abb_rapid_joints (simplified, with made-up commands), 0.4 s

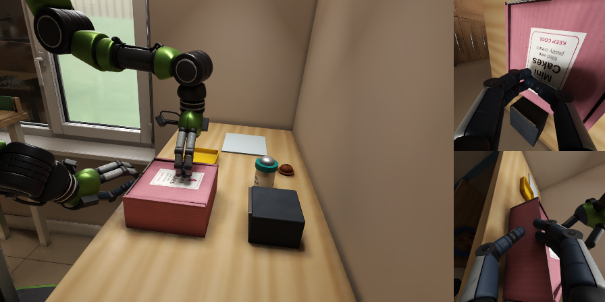R joints -9 -24 89 45 -46 -50, 392 -41 67, 72 66 -21, 36 -10 93, 14, tips 0 -15 145, 12 15 147, -12 16 147. L joints -26 20 68 -3 -89 -77, 521 -76 110, -13 -59 -80, 17 78 -60, 0, tips 0 0 143, 12 -5 146, -12 -6 146. Torso joints 835. Base. Camera 511 -622 418, 17 89 -42, 98 -15 8
T_ROB_R: MoveAbsJ [-8.8,-23.8,88.7,44.6,-46.5,-49.9], v10, fine, tool0;
T_ROB_R: g_MoveTo 13.7;
T_ROB_R: Set_thumb [0.0,-15.4,145.4];
T_ROB_R: Set_index [11.5,14.7,146.9];
T_ROB_R: Set_middle [-11.5,16.1,147.1];
T_ROB_L: MoveAbsJ [-25.7,20.4,67.9,-2.8,-89.0,-76.8], v10, fine, tool0;
T_ROB_L: g_MoveTo 0.0;
T_ROB_L: Set_thumb [0.0,0.3,143.1];
T_ROB_L: Set_index [11.5,-5.4,146.2];
T_ROB_L: Set_middle [-11.5,-5.7,146.1];
Set_torso [835.0];
Set_base [0.0,0.0,0.0];

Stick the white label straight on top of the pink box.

T_ROB_R: MoveAbsJ [-8.7,-23.7,88.7,44.6,-46.7,-49.8], v10, fine, tool0;
T_ROB_R: g_MoveTo 10.8;
T_ROB_R: Set_thumb [0.0,-14.8,145.7];
T_ROB_R: Set_index [11.5,14.5,146.9];
T_ROB_R: Set_middle [-11.5,10.6,145.1];
T_ROB_L: MoveAbsJ [-26.2,23.4,60.1,-2.9,-84.1,-76.0], v80, fine, tool0;
T_ROB_L: g_MoveTo 0.2;
T_ROB_L: Set_thumb [0.0,2.0,143.9];
T_ROB_L: Set_index [11.5,-4.9,146.2];
T_ROB_L: Set_middle [-11.5,-4.6,145.2];
Set_base [0.2,0.1,0.0];
